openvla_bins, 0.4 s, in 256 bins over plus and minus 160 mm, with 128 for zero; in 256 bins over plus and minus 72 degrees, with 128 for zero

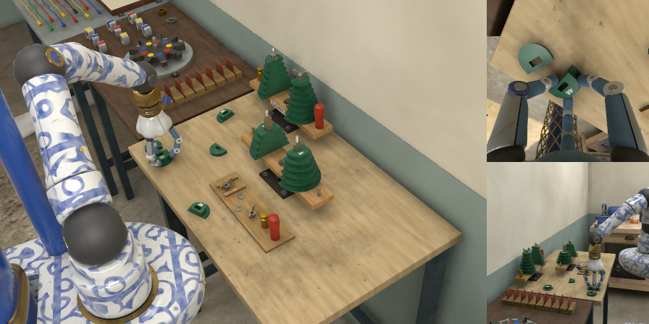R -219 -19 1585, 10 74 67, 68 44 -59, 36, tips 0 -26 147, 22 13 147, -23 13 146. Base. Camera 1040, -10 -74 -67

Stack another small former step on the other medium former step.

128 124 125 128 128 128 32 128 137 124 118 123 122 138 122 123 128 128 128
